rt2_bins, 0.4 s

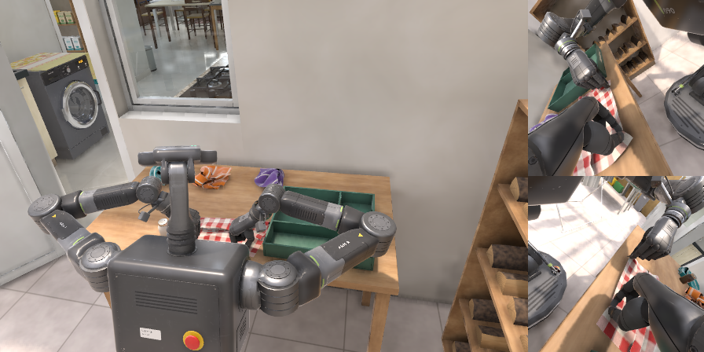R 381 -53 780, 0 -1 -100, -4 100 -1, 0, tips 16 42 122, 17 55 124, 6 45 63, -10 43 56, -22 42 51. L 374 124 796, 0 0 -100, -7 100 0, 0, tips 16 -39 123, 17 -53 124, 7 -45 63, -10 -43 56, -22 -42 51. Base. Camera -451 -347 1605, 82 21 -53, 20 -98 -6

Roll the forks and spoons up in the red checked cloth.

0 131 129 140 128 128 128 255 128 128 128 128 126 128 128 128 128 128 128 128 128 128 128 134 128 141 128 128 128 255 128 128 128 128 128 128 128 128 128 128 128 128 128 128 128 128 128 128
